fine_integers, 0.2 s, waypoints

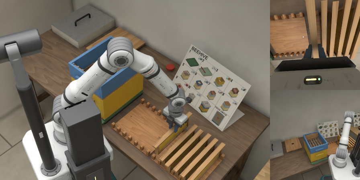R -147 -448 156, 0 0 -100, -96 -29 0, 21. Base. Camera -960 233 1552, 59 -34 -73, -49 -87 0
-14707,-44816,15630,25228,-18705,11,2114,0,0,0

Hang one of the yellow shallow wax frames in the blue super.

-12462,-44225,20675,25249,-18712,5,0,13,0,0
